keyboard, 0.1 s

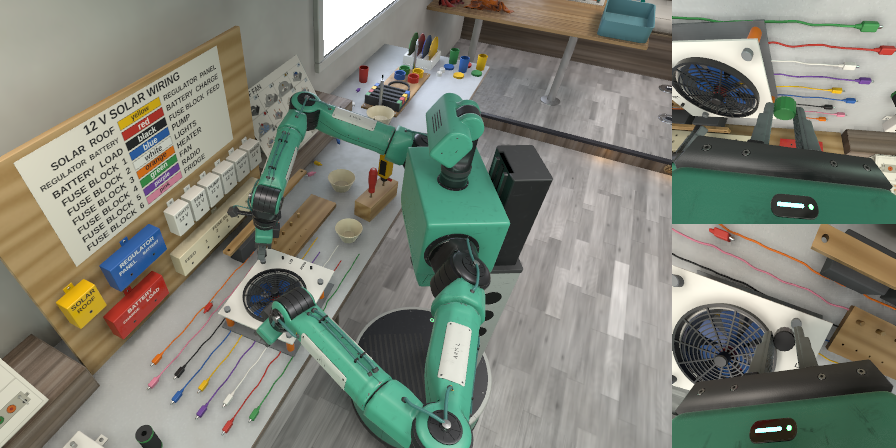R -216 1017 911, -18 98 -2, -10 0 100, 26. L -158 974 609, -37 88 28, -60 0 -80, 27. Base. Camera 1160, 1 70 71, 100 -1 0

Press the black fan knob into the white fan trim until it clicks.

R> d27 r4 s2 q4 x10 L> x10
